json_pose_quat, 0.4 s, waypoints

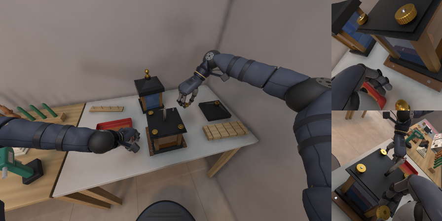R 555 -104 215, 0 1 -100, -44 90 1, 19, tips 15 28 124, 24 62 125, 6 63 125, -10 43 57, -22 41 52. L 411 161 77, 0 1 -100, -97 26 0, 40, tips 15 -19 124, 24 -74 125, 6 -74 125, -10 -40 66, -21 -39 60. Base. Head 0 45. Camera 132 0 589, 71 0 -70, 0 -100 0
{"right": {"position": [0.555, -0.104, 0.215], "rotation": [0.002, -0.228, 0.974, 0.003], "gripper": 0.019, "thumb": [0.015, 0.028, 0.124], "index": [0.024, 0.062, 0.125], "middle": [0.006, 0.063, 0.125], "ring": [-0.010, 0.043, 0.057], "little": [-0.022, 0.041, 0.052]}, "left": {"position": [0.411, 0.161, 0.077], "rotation": [0.003, -0.609, 0.793, 0.001], "gripper": 0.040, "thumb": [0.015, -0.019, 0.124], "index": [0.024, -0.074, 0.125], "middle": [0.006, -0.074, 0.125], "ring": [-0.010, -0.040, 0.066], "little": [-0.021, -0.039, 0.060]}, "base": [0.000, 0.000, 0.000], "head": [0.001, 0.782]}

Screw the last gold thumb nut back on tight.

{"right": {"position": [0.557, -0.072, 0.214], "rotation": [0.000, -0.501, 0.866, 0.001], "gripper": 0.004, "thumb": [0.015, 0.035, 0.123], "index": [0.024, 0.060, 0.125], "middle": [0.006, 0.059, 0.124], "ring": [-0.010, 0.042, 0.058], "little": [-0.022, 0.041, 0.054]}, "left": {"gripper": 0.039, "thumb": [0.015, -0.020, 0.124], "ring": [-0.010, -0.041, 0.066]}}
